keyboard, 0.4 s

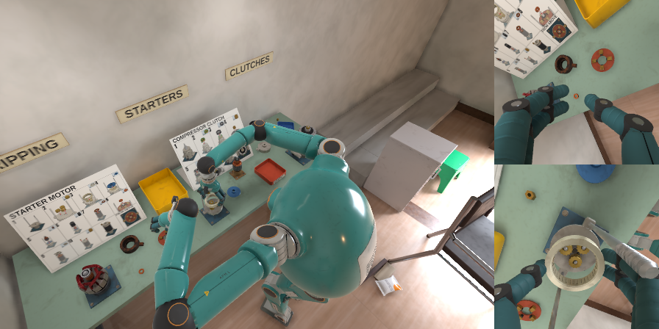R -161 976 684, 1 100 0, 94 -1 -33, 64, tips 0 -44 145, 12 37 147, -12 38 146. L -312 846 466, -54 82 19, 84 52 13, 19, tips 0 19 145, 12 -17 146, -12 -17 146. Base. Camera 1087, 0 73 68, 100 0 0

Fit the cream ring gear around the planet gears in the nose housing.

R> d1 f17 x15
